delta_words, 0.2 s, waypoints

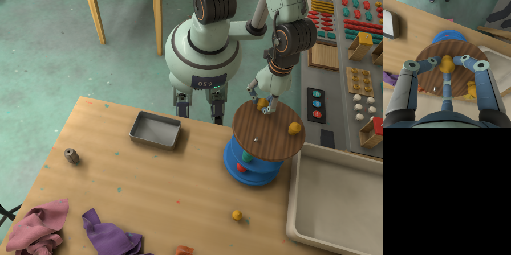R 258 681 513, 0 100 0, 91 0 -41, 27, tips 0 -22 146, 19 11 146, -18 11 146. Base. Camera 962, 5 85 52, 100 -6 0

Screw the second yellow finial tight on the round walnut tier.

R away 1 cw 29 close 15t500508497i491495496m509495496
